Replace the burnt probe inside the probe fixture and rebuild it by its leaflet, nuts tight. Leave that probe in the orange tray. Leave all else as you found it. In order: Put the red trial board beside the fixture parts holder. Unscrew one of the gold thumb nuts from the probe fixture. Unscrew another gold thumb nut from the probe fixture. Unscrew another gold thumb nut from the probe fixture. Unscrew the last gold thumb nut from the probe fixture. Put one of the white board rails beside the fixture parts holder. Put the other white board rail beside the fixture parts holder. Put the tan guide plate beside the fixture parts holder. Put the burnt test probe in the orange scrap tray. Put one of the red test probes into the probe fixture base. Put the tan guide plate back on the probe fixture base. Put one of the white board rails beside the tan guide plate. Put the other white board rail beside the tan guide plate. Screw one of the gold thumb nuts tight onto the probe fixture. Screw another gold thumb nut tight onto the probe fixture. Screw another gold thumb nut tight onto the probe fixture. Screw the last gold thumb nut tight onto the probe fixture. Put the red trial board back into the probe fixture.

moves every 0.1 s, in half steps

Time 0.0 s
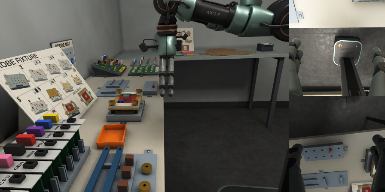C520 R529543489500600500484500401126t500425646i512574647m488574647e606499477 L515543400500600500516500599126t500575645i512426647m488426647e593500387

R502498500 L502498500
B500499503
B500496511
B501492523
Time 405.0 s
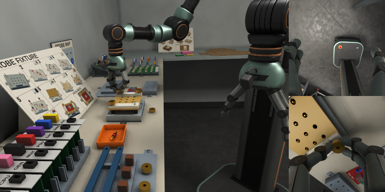C520 R469564456500600500429500571014t500484644i512515645m488516645e538505497 L561556355500600500440500580126t500575645i512426647m488426647e624512402

R500496502500616500500
R500496502500614500500
R502496502500616500500
R502496502500614500500
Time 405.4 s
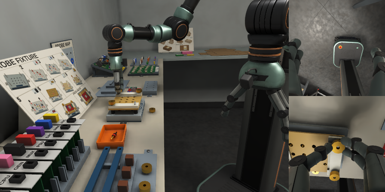C520 R468564456500600500506500600014t500484644i512515645m488516645e538505497 L561556355500600500440500580126t500575645i512426647m488426647e624512402

R502496504500616500500
R502496504500616500500
R502496502500596500500
R504496501500552500500
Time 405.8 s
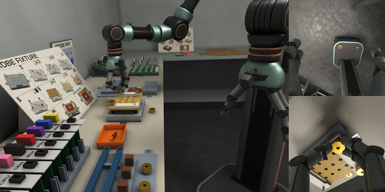C520 R468564457500600500568500573014t500484644i512515645m488516645e537505497 L561556355500600500440500580126t500575645i512426647m488426647e624512402

R504496501t500522489m500481492
hold
hold
Rt500513495i500491497m500489496
Rt500501500i500499500m500499500
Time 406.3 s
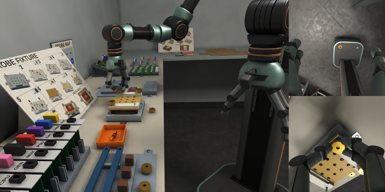C520 R468564457500600500573500569015t500484644i512515645m488516646e537505497 L561556355500600500440500580126t500575645i512426647m488426647e624512402

R504496501500498500500t500499500i500501500m500501500
R504496501500496500500t500498500i500503500m500503500
R502498500500490500500t500499499
R502498500500476500500
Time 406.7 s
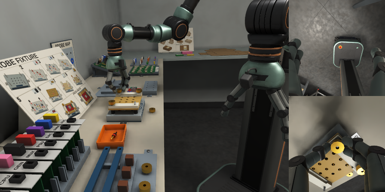C520 R468564457500600500569500573021t500481645i512517645m488519646e537505497 L561556355500600500440500580126t500575645i512426647m488426647e624512402

R504498499500440500500
R504498499500404500500
R504498499500388500500m500499500
R504496499500384500500
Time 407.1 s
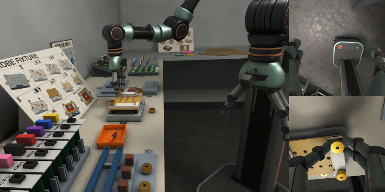C520 R469564457500600500507500600021t500480644i512518645m488519646e537505497 L561556355500600500440500580126t500575645i512426647m488426647e624512402

R504496499500386500500
R504498501500384500500
R504498501498386500500
R504498501498386500500
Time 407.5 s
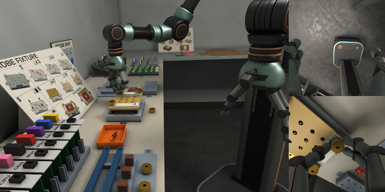C520 R469564457500600500430500571021t500480644i512518645m488519646e538505497 L561556355500600500440500580126t500575645i512426647m488426647e624512402

R504496501500386500500
R502496502500384500500
R502498502500384500500
R502498504500384502500
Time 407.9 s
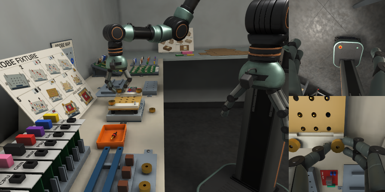C520 R469564457500600500400500505021t500480644i512518646m488519646e538505498 L561556355500600500440500580126t500575645i512426647m488426647e624512402

R502498502500386502500i500501500m500501500
R502498502500386500500
R502498502500386498500
R500496502500384500500t500499500
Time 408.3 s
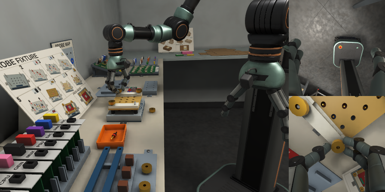C520 R469564457500600500431500428022t500481644i512519646m488520646e538505498 L561556355500600500440500580126t500575645i512426647m488426647e624512402

R500496502500386500500
R500498502500384500500
R500498500500384500500
R500498500500386502500t500499501i500501501
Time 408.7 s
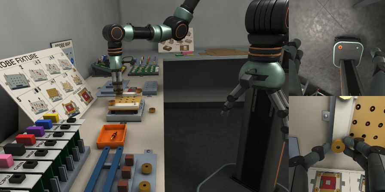C520 R468564457500600500518500402023t500480644i512519646m488520646e537505498 L561556355500600500440500580126t500575645i512426647m488426647e624512402

R502496500500384502500m500501501
R502498500500384500500t500499501
R502498500500382500500i500501500
R502498498500386500500t500499500m500501500
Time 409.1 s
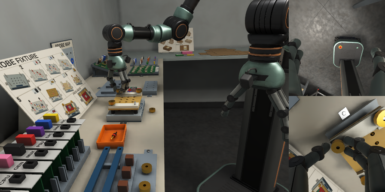C520 R468564457500600500586500448025t500478645i512521646m488521647e537505498 L561556355500600500440500580126t500575645i512426647m488426647e624512402

R502496498500384500500
R502496498500386500500
R502498500500384500500
R504498499500418500500
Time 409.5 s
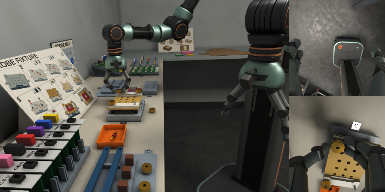C520 R468564457500600500596500527026t500478645i512521646m488521647e537505497 L561556355500600500440500580126t500575645i512426647m488426647e624512402

R504498499500464502500
hold
hold
R502496500500502500500t500501500i500499500m500499500
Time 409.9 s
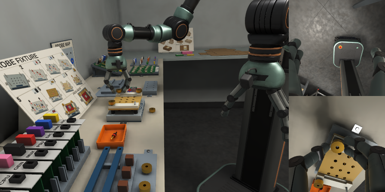C520 R468564457500600500594500535026t500478645i512521646m488521647e537505497 L561556355500600500440500580126t500575645i512426647m488426647e624512402

Rt500504500i500496500m500495500
hold
R502498502500504500500t500504500i500496500m500495500
R502498502500512500500t500502500i500499500m500499500
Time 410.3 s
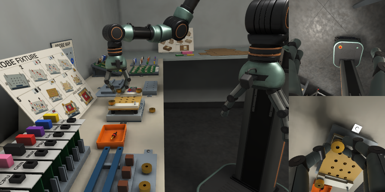C520 R468564457500600500594500534020t500481645i512518646m488517647e537505497 L561556355500600500440500580126t500575645i512426647m488426647e624512402

R502498502500524500500t500511496i500492497m500492497
R502498502500560500500t500520491i500485494m500485494
R502498502500594500500t500525487i500482492m500481491
R502496504500612500500t500523488m500483492
